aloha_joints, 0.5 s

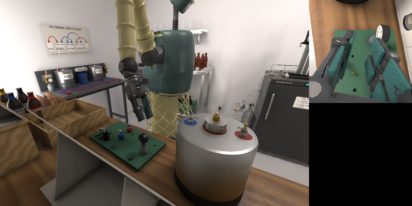R joints 153 17 -22 133 121 -23 17, 616 -399 946, 58 15 -80, 28 -96 2, 28. Torso joints 609. Camera 1137 -521 1219, -88 28 -38, 31 95 -1
[2.678, 0.299, -0.385, 2.325, 2.104, -0.403, 0.305, 0.25, 0.609]

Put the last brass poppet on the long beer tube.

[2.486, 0.176, -0.430, 2.354, 2.372, -0.581, 0.303, 0.25, 0.608]
